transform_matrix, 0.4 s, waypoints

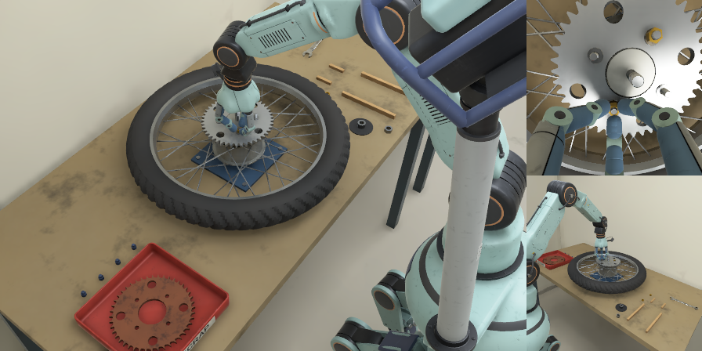R 516 83 150, 8 -7 -99, -69 -72 0, 11, tips 0 -14 147, 12 6 147, -11 6 146. Base. Camera -168 777 1083, 44 -49 -75, -76 -66 -1
matrix: 0.719 -0.691 0.077 0.516 -0.687 -0.723 -0.069 0.083 0.104 -0.003 -0.995 0.150; gripper: 0.011; thumb: 0.000 -0.014 0.147; index: 0.012 0.006 0.147; middle: -0.011 0.006 0.146
base: 0.000 0.000 0.000

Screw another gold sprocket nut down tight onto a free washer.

matrix: 0.997 -0.023 0.075 0.516 -0.018 -0.998 -0.068 0.083 0.077 0.066 -0.995 0.156; gripper: 0.018; thumb: 0.000 -0.017 0.146; index: 0.016 0.008 0.147; middle: -0.014 0.008 0.146
